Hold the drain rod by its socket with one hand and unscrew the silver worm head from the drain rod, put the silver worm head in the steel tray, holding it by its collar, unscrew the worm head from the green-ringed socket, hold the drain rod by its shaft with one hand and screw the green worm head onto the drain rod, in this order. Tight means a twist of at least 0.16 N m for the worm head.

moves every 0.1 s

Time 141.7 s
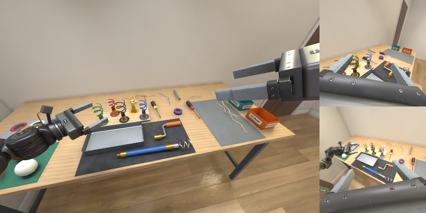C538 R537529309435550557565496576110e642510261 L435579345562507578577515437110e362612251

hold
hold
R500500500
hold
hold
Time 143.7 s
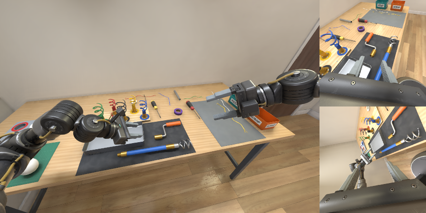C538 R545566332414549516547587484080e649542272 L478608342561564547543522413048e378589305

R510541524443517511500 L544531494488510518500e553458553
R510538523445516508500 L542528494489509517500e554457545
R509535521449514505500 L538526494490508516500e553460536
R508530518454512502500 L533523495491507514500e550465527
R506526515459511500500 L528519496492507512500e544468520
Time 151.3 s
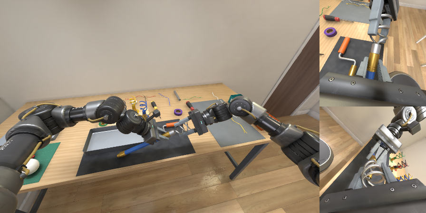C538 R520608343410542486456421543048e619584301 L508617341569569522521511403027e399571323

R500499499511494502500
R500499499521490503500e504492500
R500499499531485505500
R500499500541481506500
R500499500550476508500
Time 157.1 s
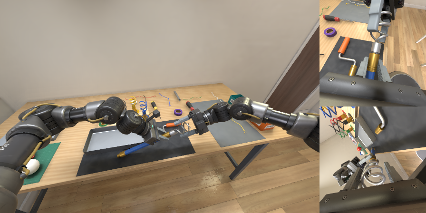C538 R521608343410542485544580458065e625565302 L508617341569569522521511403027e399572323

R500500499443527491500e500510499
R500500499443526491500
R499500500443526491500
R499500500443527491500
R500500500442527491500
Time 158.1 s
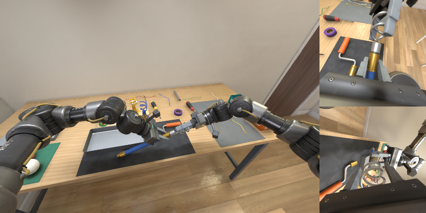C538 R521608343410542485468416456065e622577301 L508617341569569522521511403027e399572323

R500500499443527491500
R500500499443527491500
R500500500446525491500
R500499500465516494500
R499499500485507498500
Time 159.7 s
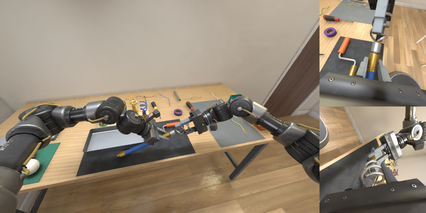C538 R521608343410542485458409498049e621581301 L508617341569569522521511403027e399572323

R500499499557473509500
R500499499557473509500e505486501
R500500499557473509500
R500500500557473509500
R500500500557473509500
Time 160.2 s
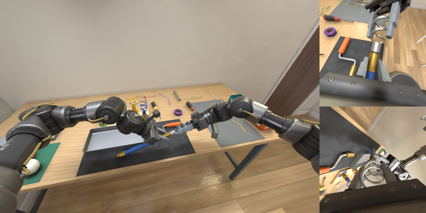C538 R521608343410542485494456410049e623575301 L508617341569569522521511403027e399572323

R500499500558473509500
R501499499557474509500e505484500
R500500499557474509500
R501500500557474509500
R500500500557474509500
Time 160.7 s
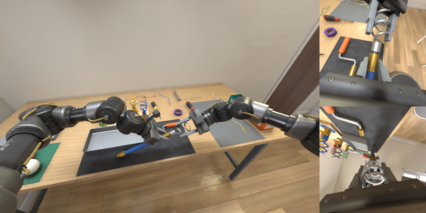C538 R521608343410542485537552423048e624568301 L508617341569569523521511403027e399572323

R500500500558474509500
R500499500557474509500
R500499500558474509500
R500499500558474509500e501485501
R500500500558473510500
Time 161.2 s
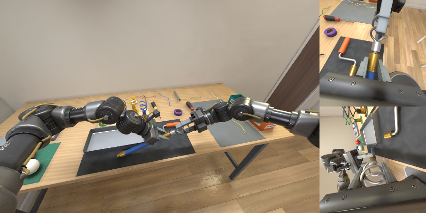C538 R522608343410542485538590522048e625562302 L508617341569569523521511403027e399572323

R500499500557473509500
R500499500557473509500
R500499500558473509500
R500500500558473509500
R501499500557474509500e498484502
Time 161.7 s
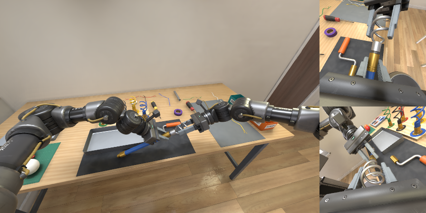C538 R522608343410542485496526596048e624556303 L508617341569569523521511403027e399572323

R501499500557473509500
R501499500557474509500
R502499500554475508500
R502499500535484505500
R501499501515493502500
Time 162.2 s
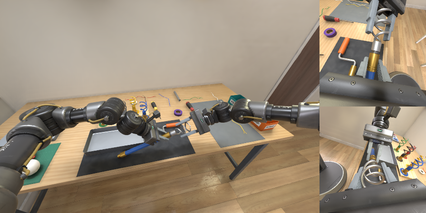C538 R522608343410542485463448577048e623551304 L509618341569569522521511403027e399572323

hold
R501499500
hold
R501499500499501500517
R501499500
R501499500498501500500
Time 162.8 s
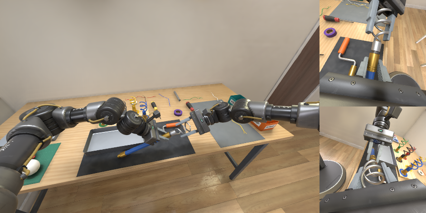C538 R522608343410542485463448577055e623551304 L508618341569569522521511403027e399572323

R501499500498501500500
R500500499487506498500
R499500499468515494500
R498500499452523492500
R498500499445526491500
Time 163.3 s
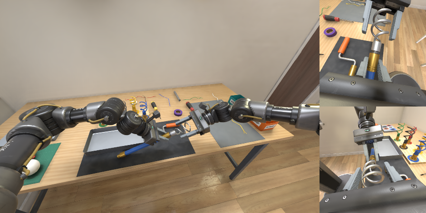C538 R522608343410542485481494598065e624553303 L508618341569569522521511403027e399572323

R499501499443527491500e503513498
R500500500443527491500
R500500500444527491500
R500499500443527491500
R500500499442527491500e501510500
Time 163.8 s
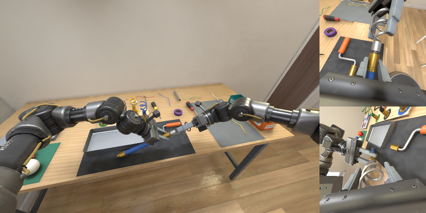C538 R522608343410542486528579554065e625560302 L508617341569569522521511403027e399572323

R500500499442527491500
R499500499443527491500
R499500500443527491500
R500499500443527491500
R500499500442527491500
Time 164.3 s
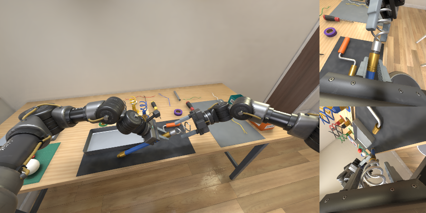C538 R522608343410542486543575449065e625566301 L508617341569569522521511403027e399572323

R500500499442527491500
R499500499443527491500e498511501
R500500500443526491500
R500500500442527491500
R500499500443527491500
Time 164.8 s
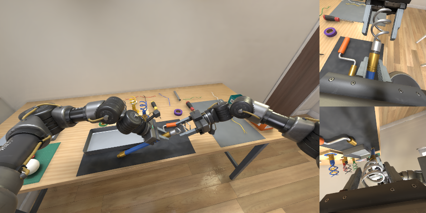C538 R522608343410542486509485401065e624572301 L508617341569569522521511403027e399572323

R500499499443527491500e498510499
R500500499442527491500
R499500499442527491500
R499500499443526491500
R499499500443527491500
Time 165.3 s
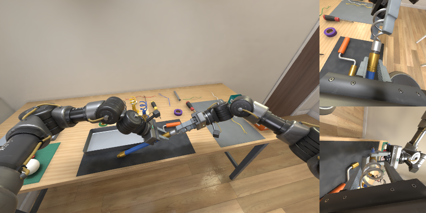C538 R522608343411542485465413466065e622578301 L508617341569569522521511403027e399572323

R500500500442527491500e496510499
R500500499443527491500
R500499499455521493500
R500499499477511497500
R500500500
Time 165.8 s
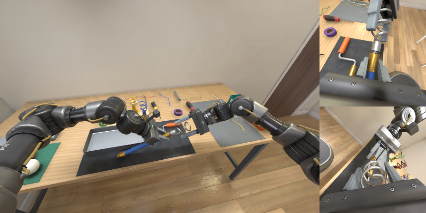C538 R522608343410542486456421542065e620583301 L508617341569569522521511403027e399572323

R500500500499500500500
hold
hold
R500500499501500500471
R500499499502500500500
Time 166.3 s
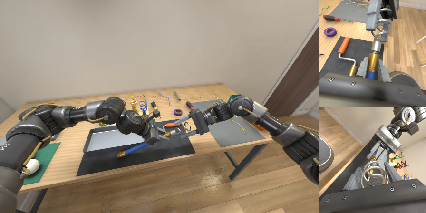C538 R522608343410542485456421542065e620583301 L508617341569569522521511403027e399572323

R500499499502499500500
R500500500506497501500
R500500500524489504500
R500500500543480507500
R500499500555474508500
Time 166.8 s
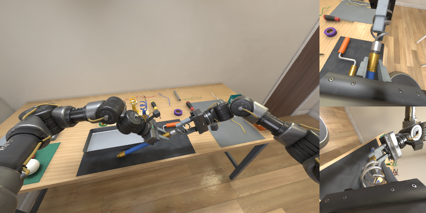C538 R522608343410542485458409498049e621581301 L508617341569569523521511403027e399572323

R500499500557473509500e506484500
R500499500557473509500
R500499499557473509500
R500499499557474509500
R500500500557474509500
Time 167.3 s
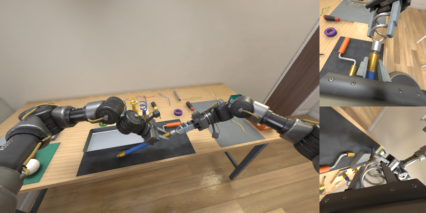C538 R522608343410542485495456410049e623575301 L508617341569569523521511403027e399572323

R500500500557474509500
R500499500557474509500
R500499500557474509500e503485501
R500499500558474509500
R500500500558474509500
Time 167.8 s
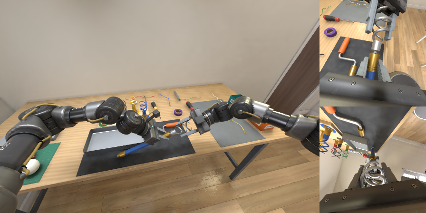C538 R522608343410542485537553424049e625568301 L508617341569569522521511403027e399572323

R500500500557474509500
R500500500557474509500
R500499500557474509500
R500499500558474509500e501484502
R500499500558474509500
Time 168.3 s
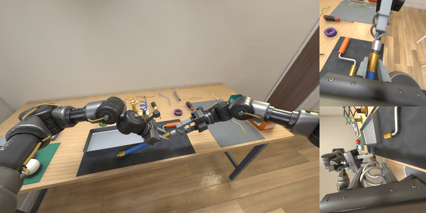C538 R522608343411542485538589523049e625562302 L508617341569569522521511403027e399572323

R500499500557474509500
R500500500557474509500
R500500500557474509500
R500500500557473509500
R501499500558473509500
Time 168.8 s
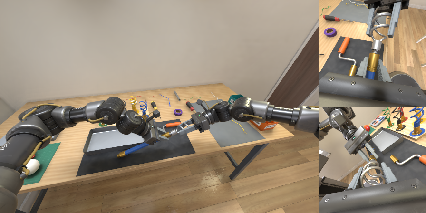C538 R522608343411542485496526596049e624556303 L508617341569569523521511403027e399572323

R501499500558473509500e497485502
R502499500557474509500
R502499500554475509500
R502499500535484506500
R501499500515493502500
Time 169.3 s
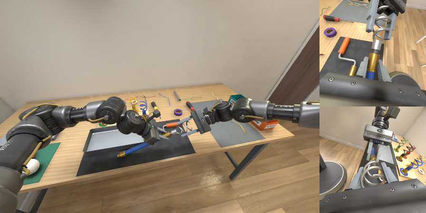C538 R523607343410542485463448577049e623550303 L509617341569569522521511403027e399572323

hold
hold
hold
R501500500499501500516
R501499500498501500500
R501499500498501500500
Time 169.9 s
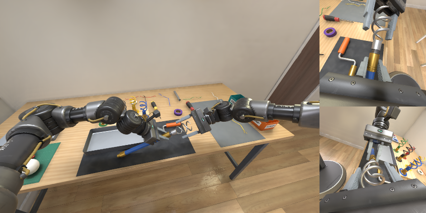C538 R523607343410542485463449578065e623550303 L508617341569569522521511403027e399572323

R500500500495503499500
R499500499478511496500
R498500499459519493500
R499501499447524492500e502511499
R499501499444526491500
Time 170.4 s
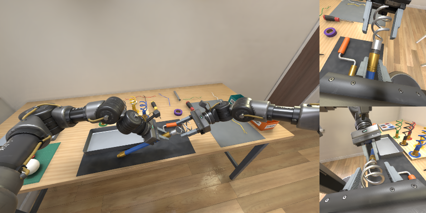C538 R523607343410542485486504599065e624553303 L508617341569569522521511403027e399572323

R499500499443527491500
R499499499443527491500
R500500500442527491500
R500500500443527491500e501510500
R500500500442527491500
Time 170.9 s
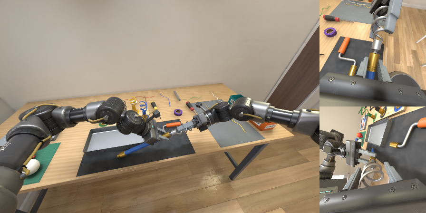C538 R523608343410542485532584545065e625560302 L508618341569569522521511403027e399572323

R500499499443527491500
R500500499442527491500
R500499500443527491500
R499500500442527491500
R499500499443527491500
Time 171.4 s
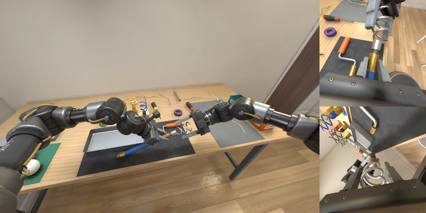C538 R523608343410541486541568439065e625567301 L508618341569569522521511403027e399572323

R499500499443526491500e499509499
R500499499443526491500
R500499500442526491500
R500500500442527491500
R500500500443527491500
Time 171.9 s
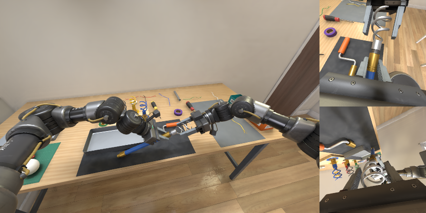C538 R523607343410542486504476403065e624572301 L508617341569569522521511403027e399572323

R500500499443527491500
R500500499442527491500
R500500499443526491500e496509501
R499499500443526491500
R499499500443527491500
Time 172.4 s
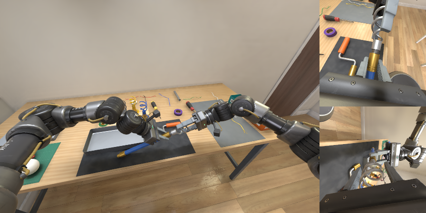C538 R523607343410542485462411476065e623578300 L508617341569569522521511403027e399572323

R500500500442527491500
R500500499446525492500
R500499499465516495500
R499500499486506498500
hold
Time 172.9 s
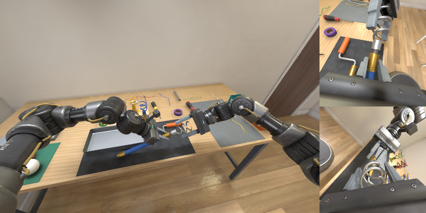C538 R523607343410542485456421543065e620583301 L508617341569569522521511403027e399572323

R500500500500500500500
hold
R500499500501500500471
hold
R500500499502499500500
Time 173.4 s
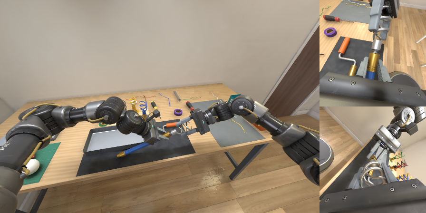C538 R523607343410542485456421542049e620583301 L508617341569569522521511403027e399572323

R500499499502499500500
R500500499514494502500e503494501
R500500500534484505500
R500499500550476508500
R500499499557473509500
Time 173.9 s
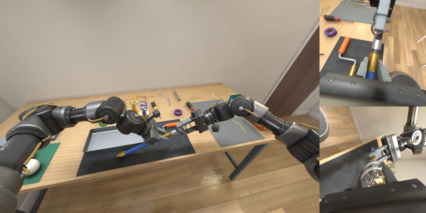C538 R523607343410542485460409487049e621580301 L508617341569569523521511403027e399572323

R500499499558473509500
R500499499557474509500e506486500
R500499500556474509500
R500500500557473509500
R501500500558473509500
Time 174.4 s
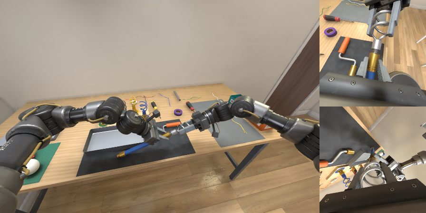C538 R523607343410541485500465406049e624574301 L508617341569569523521511403027e399572323

R501500500558474509500
R501499500558474509500
R500499500557474509500e503485500
R500499500557474509500
R500499500557474509500 L500499499500500499500
